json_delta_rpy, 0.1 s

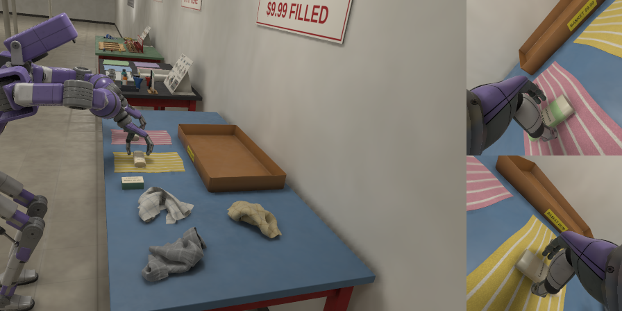R 569 -169 43, -1 -18 -98, 100 -5 0, 64, tips 15 8 124, 21 86 126, 4 86 125, -12 86 121. L 580 123 48, 1 18 -98, -100 5 0, 64, tips 15 -7 125, 21 -86 126, 4 -86 126, -12 -86 121. Base. Camera 347 -1722 694, 37 85 -37, 93 -35 12

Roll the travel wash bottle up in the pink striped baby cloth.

{"right": {"position": {"x": -1.9, "y": 0.0, "z": 13.7}, "grip": 0.61, "thumb": {"thumb_x": -0.1, "thumb_y": 4.1, "thumb_z": -0.1}, "index": {"index_x": 0.0, "index_y": -4.2, "index_z": 0.0}, "middle": {"middle_x": 0.0, "middle_y": -3.2, "middle_z": 0.0}, "ring": {"ring_x": 0.0, "ring_y": -3.2, "ring_z": 0.0}}, "left": {"position": {"x": -3.5, "y": 3.8, "z": 7.6}, "rotation": {"roll": -0.5, "pitch": -0.1, "yaw": -0.5}, "grip": 0.61, "thumb": {"thumb_x": 0.0, "thumb_y": -2.9, "thumb_z": 0.0}, "index": {"index_x": 0.6, "index_y": 2.6, "index_z": 0.0}, "middle": {"middle_x": 0.0, "middle_y": 3.0, "middle_z": 0.0}, "ring": {"ring_x": 0.0, "ring_y": 3.2, "ring_z": 0.0}}}
